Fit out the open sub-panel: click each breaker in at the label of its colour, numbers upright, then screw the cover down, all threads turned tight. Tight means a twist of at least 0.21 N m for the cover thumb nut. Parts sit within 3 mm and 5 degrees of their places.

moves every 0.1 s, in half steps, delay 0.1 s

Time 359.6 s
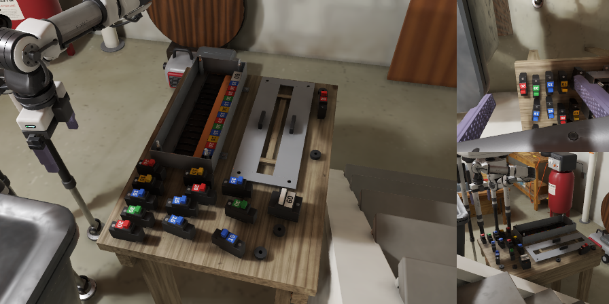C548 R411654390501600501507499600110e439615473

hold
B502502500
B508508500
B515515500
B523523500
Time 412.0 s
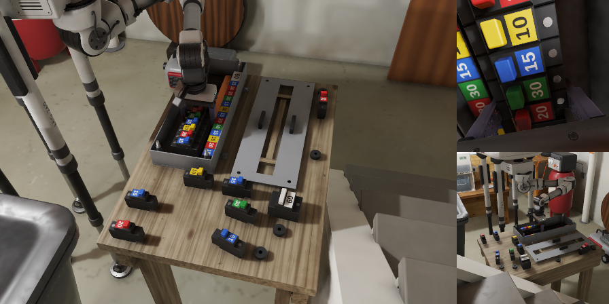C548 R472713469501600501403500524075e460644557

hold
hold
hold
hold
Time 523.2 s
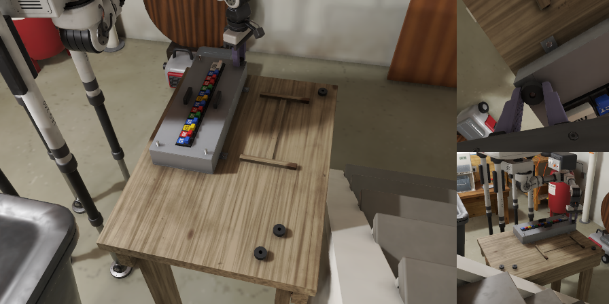C548 R503702526500600500430501429027e428640576

R501500494500620500500
R501500494500620500500e500516502
R499500494500620500500
R499500494500620500500
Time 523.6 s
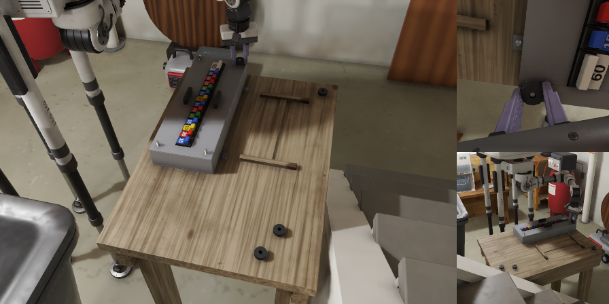C548 R503702526500600500400500499027e428641576

R499500494500620500500
R497500494500620500500
R497500494500620500500
R497500494500620500500
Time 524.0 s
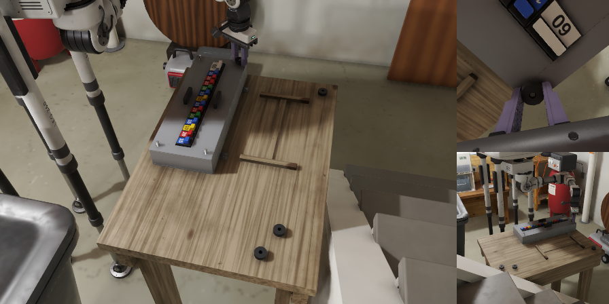C548 R503702526501600501437500577027e428643576

R496500496500620502510
R496500496500620502509
R496500496500612500500
R496500498500570500500
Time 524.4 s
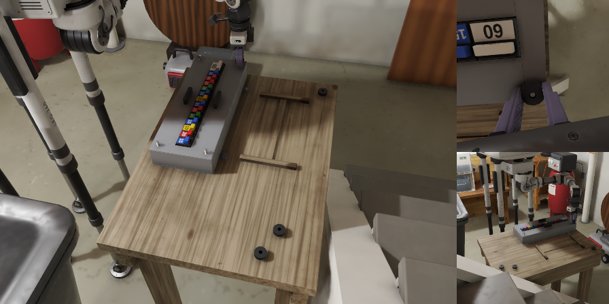C548 R503702526501600500521500598027e429644576

R498500500502526500500
hold
hold
hold
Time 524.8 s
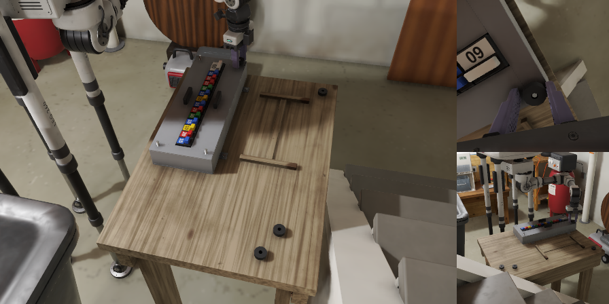C548 R503702525500600501551499586036e429644576

hold
R500500500498450500500
R500500500498400500500e500504500
R500500500500382500500
R500500500500380500500
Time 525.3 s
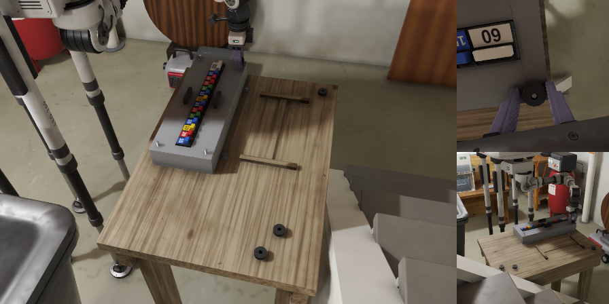C548 R503702525501600500505500600036e428644577

R500500500498380500500
R500500500498380500500
R500500500498380502500
R500500500498380502500
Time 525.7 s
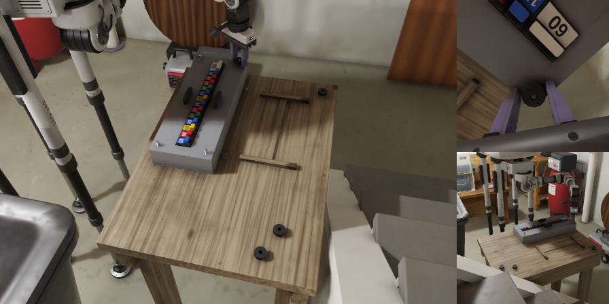C548 R503702525500600500418500557036e428642576

R500500500500380500500
R500500500500380500500e502498498
R500500500500382500500
R500500500500382500500
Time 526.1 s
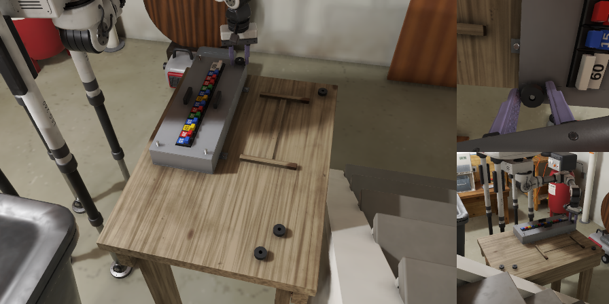C548 R503702525500600500402500482036e429641576

R500500500500380500500
R500500500498380500500
R500500500498380500500e496496502
R500500500500380500500
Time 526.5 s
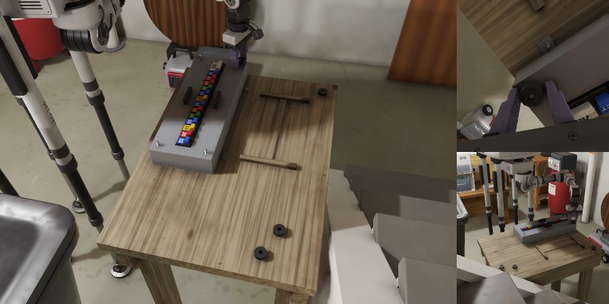C548 R503702525500600500462500407036e428639576

R500500500500380500500
R500500500500380500500
R500500500498380500500
R500500500498382500500e498494500
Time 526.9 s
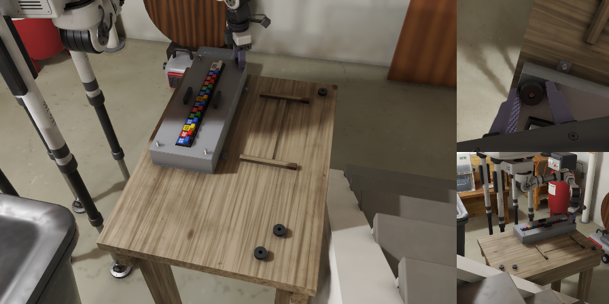C548 R503702525500600500539500408036e429637576

R500500500500382500500
R500500500500380500487
R500500500500380500500
R500500500498396500500e500492498
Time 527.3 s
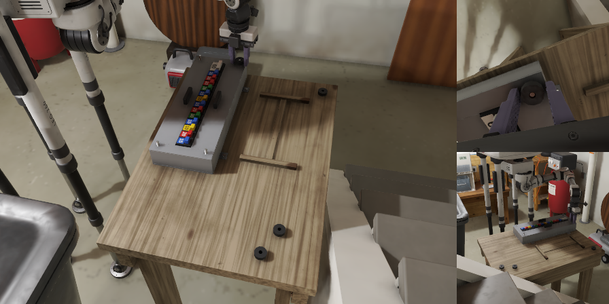C548 R503702525501600500596500473036e428634576

R500500500500480500500
R500500500500570500500
R498500500502612500500
R500500500502620500500
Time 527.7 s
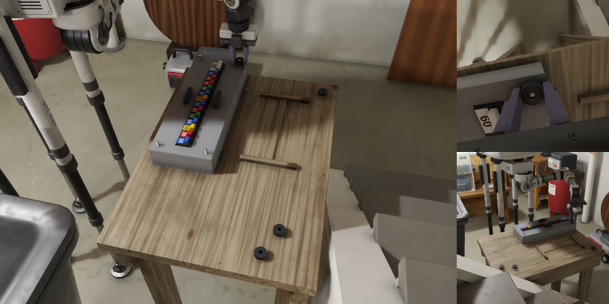C548 R503702525501600500591499458029e428635576

R500500500500620500500
R500500500500620500500
R500500498500620500500e504518500
R502500498502620500500
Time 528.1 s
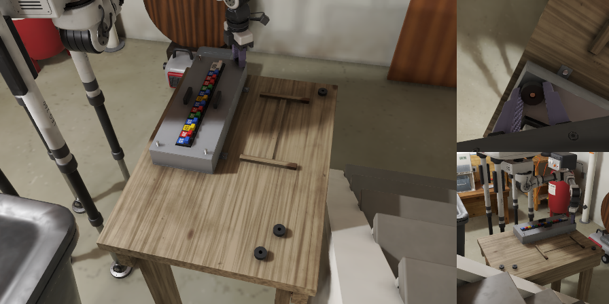C548 R503702526500600500534500406029e428636576

R502500498502620500500
R502500498500620500500
R502500496500620500500
R500500496500620498500
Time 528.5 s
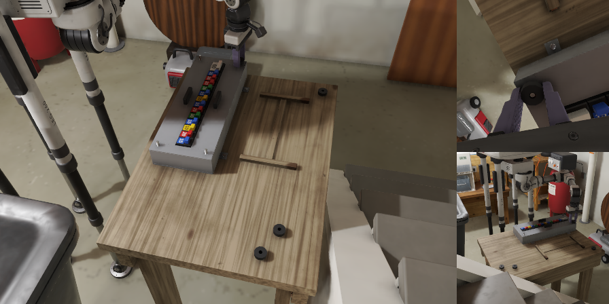C548 R503702526500600500448500415029e428639576

R501500494500620498500
R501500494500620500500
R501500494500620500500e500514502
R499500494500620500500
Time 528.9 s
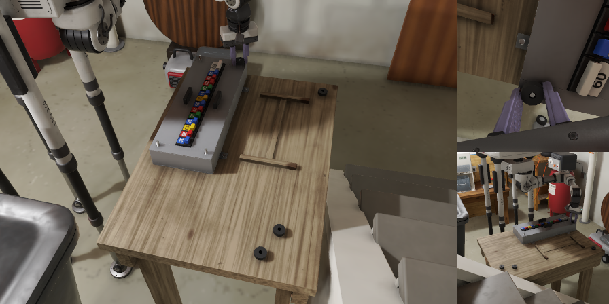C548 R503702526500600501401500487029e428640576

R499500494500620500500
R499500494500620500500
R497500494500620500500
R497500494500620500500
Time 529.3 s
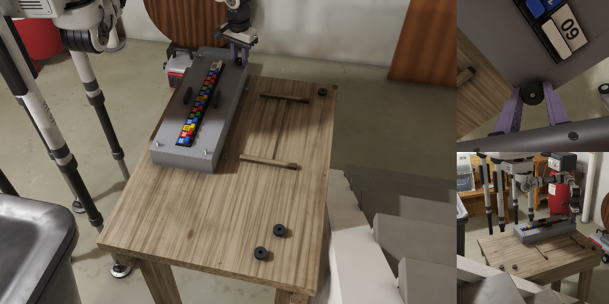C548 R503702526501600501436500577029e428643576

R497500494500620502500
R494500495500620502510
R494500495500620502507
R494500495502612502500e502512500
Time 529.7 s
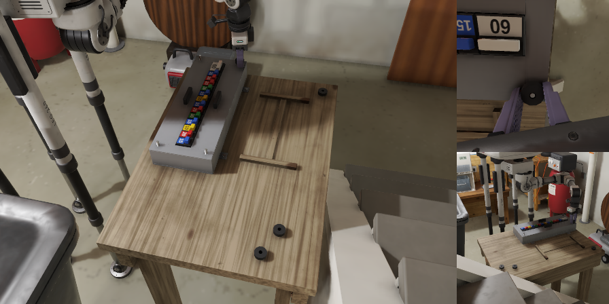C548 R503702526501600500521500598029e428644577

R496500498502572502500
R500500500500526500500
hold
hold
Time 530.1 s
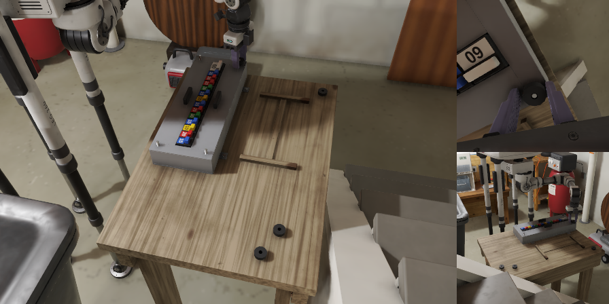C548 R503702525501600500551500586036e429645576

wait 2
R500500500500450500500
R500500500500400500500
R500500500500382500500
R500500500498382502500
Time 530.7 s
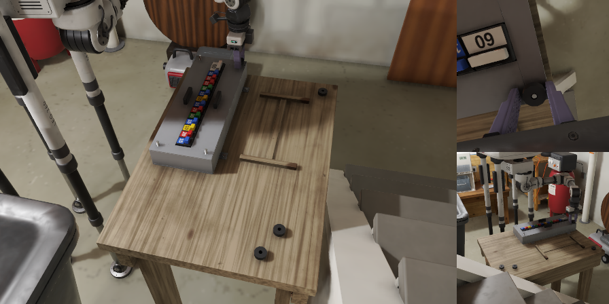C548 R503702525501600500516499599036e429644577

R500500500498382500500
R500500500500380500500
R500500500500380500500e498500502
R500500500498382500500
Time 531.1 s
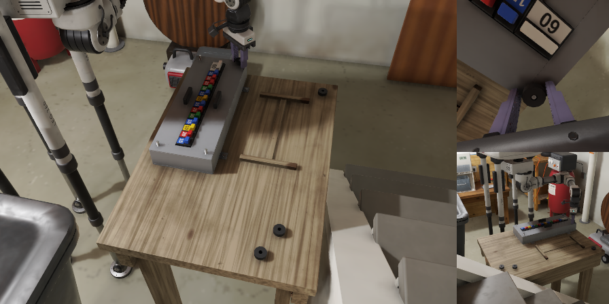C548 R503702525501600501433500574036e429642576

R500500500498382500500
R500500500498380500500
R500500500498380500500
R500500500500382502500
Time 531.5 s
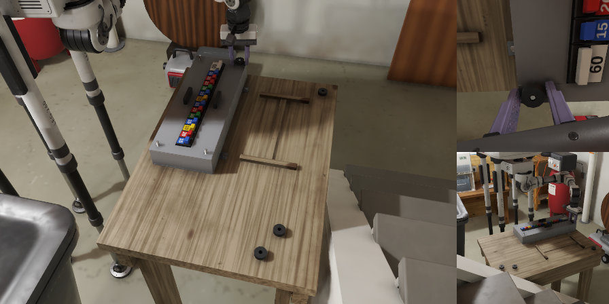C548 R503702525501600500400501495036e428642576

R500500500500382502500
R500500500500380500500e500498500
R500500500500380500500
R500500500498382500500
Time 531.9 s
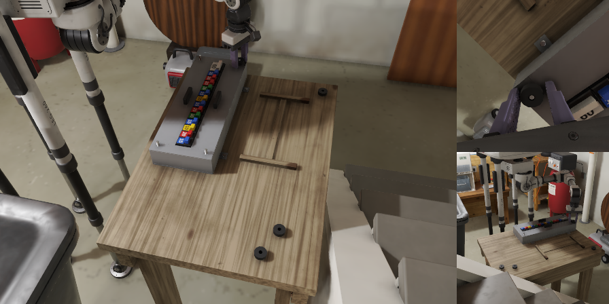C548 R503702525500600500442500419036e429640576

R500500500498382500500
R500500500500380500500
R500500500500380500500
R500498500500382500500
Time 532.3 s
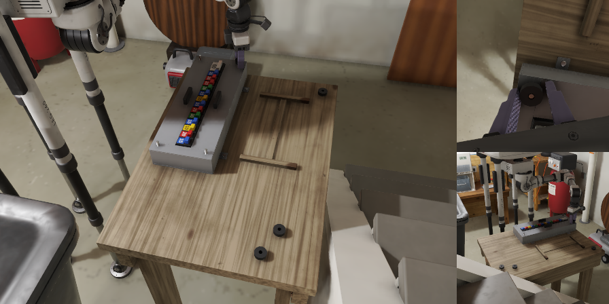C548 R503702525500600500527500404036e429638576

R500498500500382500500e498492500
R500500500500380500500
R500500500498380500500
R500500500498382500488
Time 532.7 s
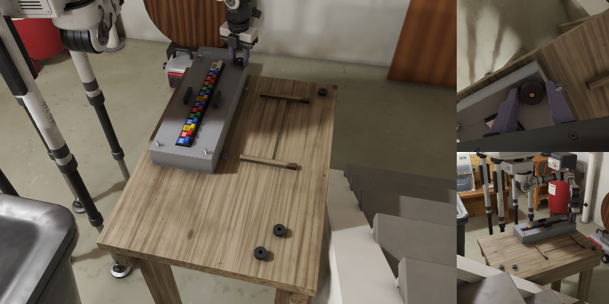C548 R503702525500600500592500461036e428635576

R500500500500382500500
R500500500500398500500e502494498
R500500500500480500500
R498500500500570502500
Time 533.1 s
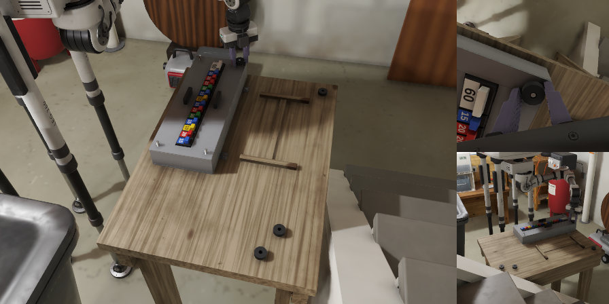C548 R503702525501600501590499543029e428632575

R498502500500612502500
R498502500500620500495
R498502500500620500500
R500502500500620500500
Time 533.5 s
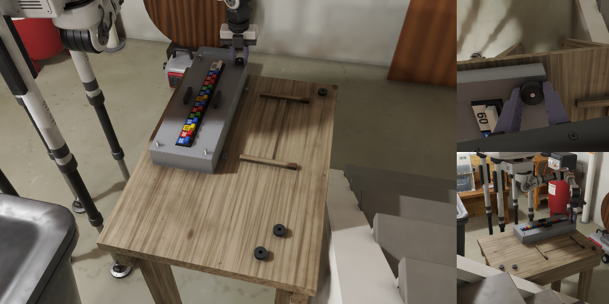C548 R503702525500600500597500477028e428635576

R500502498500620500500
R500502498502620500500
R500502498502620500500
R500502498500620500500e500516502
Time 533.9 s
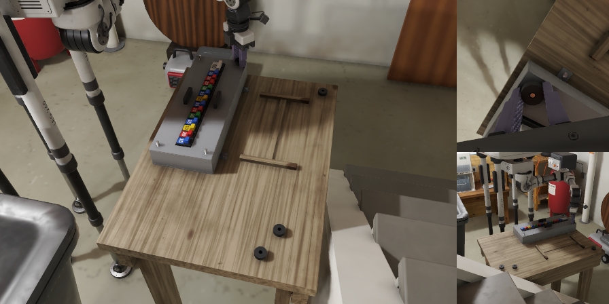C548 R503702526500600501532501405028e428637576

R500502498500620500500
R500502496500620500500
R500502496500620500500
R500502496500620500500
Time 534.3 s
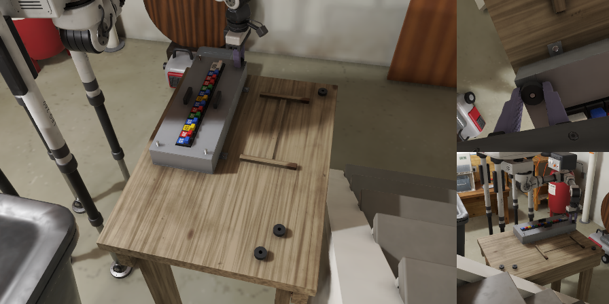C548 R503702526500600501456501410028e428639576

R500502496500620500500
R501502494500620500500
R501502494500620500500e500516502
R499502494500620500500
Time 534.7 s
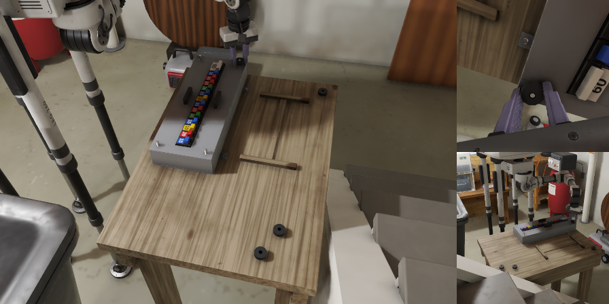C548 R503702526500600501401501490028e429642576

R498502498500620500500
R498502498500620500500
R498502498500620500500
R498502498500612500500
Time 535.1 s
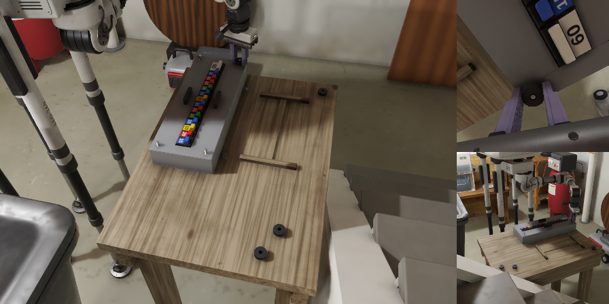C548 R503702526500600500423500563027e428643576

R500502498500572500500
hold
hold
hold
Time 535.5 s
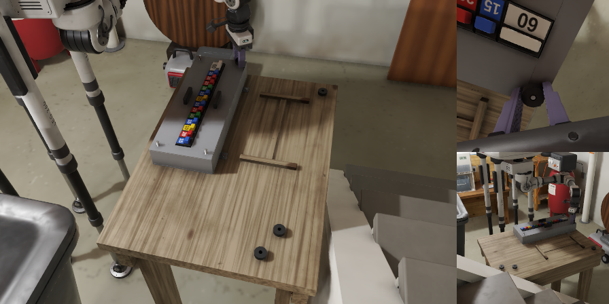C548 R503702526500600500465500594028e428643576

R500500500500500500500
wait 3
R500500500500500500511
R502502498
R502502498500502500500
R500502498
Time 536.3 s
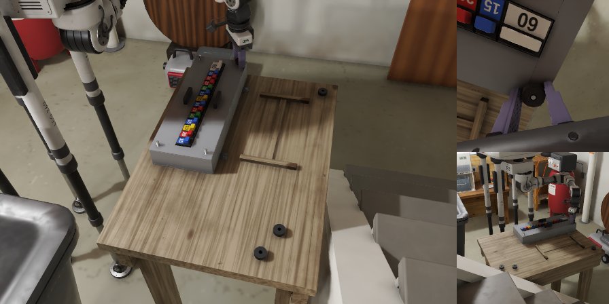C548 R503702525500600500466500594039e429644576

R500496500
R500482500
R506468499500496500500
R519456492500486500500
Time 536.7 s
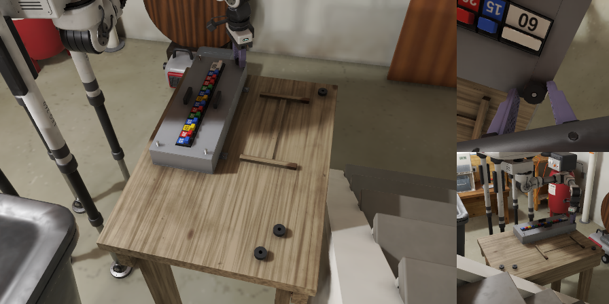C548 R503700525500600500466500594039e429643576

R542456485500470500500
R575474474500446500500
R600492467500428500503
R611500462500420498500
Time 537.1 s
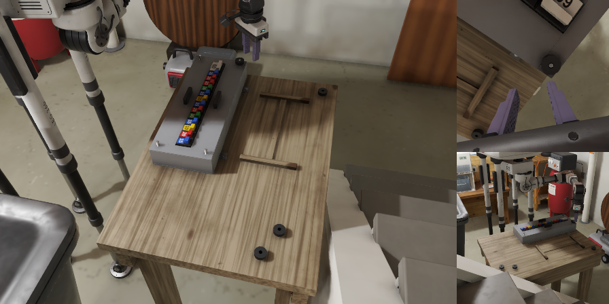C548 R518693520500600500433500575039e443637569

R615500461500416498504
R617500461500416498500
R619500461500416498500
R619500461500414498500
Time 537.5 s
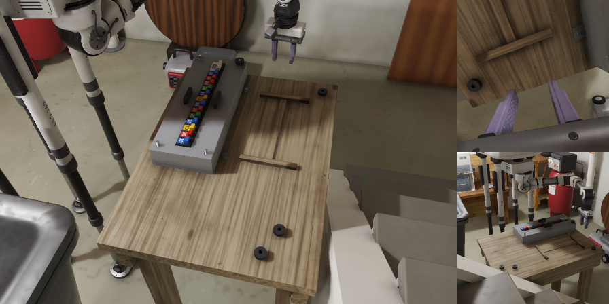C548 R543693512500600500402499521043e464636553

R615502461500416498500
R611506462500420498500
R594522471500432496503
R556550482500458496500
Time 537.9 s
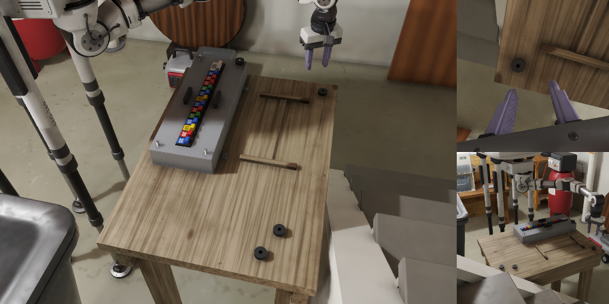C548 R564693504499600500405499469043e477637535

R527566493500482498500
R510554501
R502534500
hold
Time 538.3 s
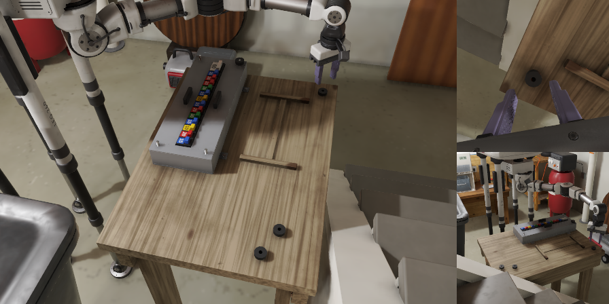C548 R570705503500600500410500456046e482644526

hold
hold
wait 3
R500514500
R500530500
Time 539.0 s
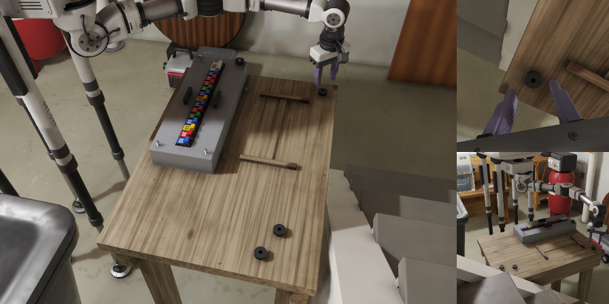C548 R569706503500600500410501457046e482645527

R500550500
R498558500500498500478
R498544500
R500520500500500500500
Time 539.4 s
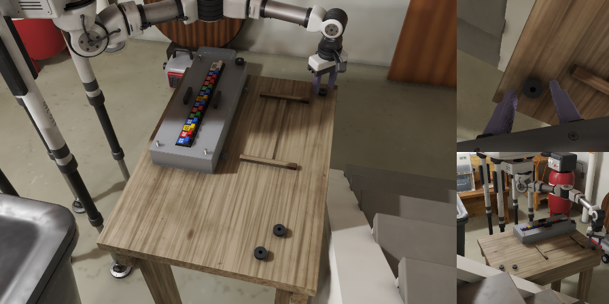C548 R569715503500600500410500456046e482649526

R500506500
hold
hold
hold
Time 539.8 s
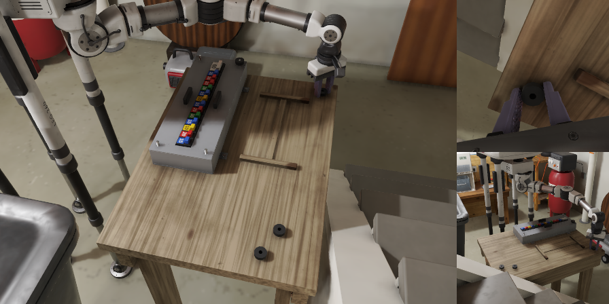C548 R569718503500600500410500456029e482650526

hold
R500500500500500500495
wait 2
R500486500
R500470500
R500442500
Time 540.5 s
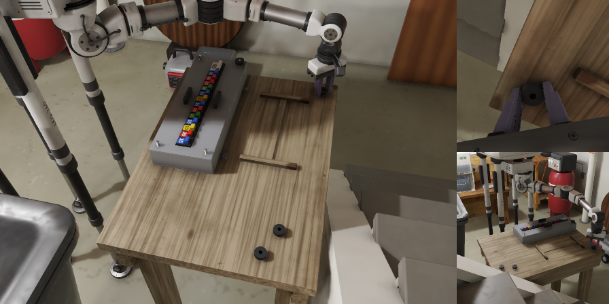C548 R569716503500600500410500456029e482650526

R496418500500498500500
R486402502500486500500
R469404509500470500500
R437438519498440500500
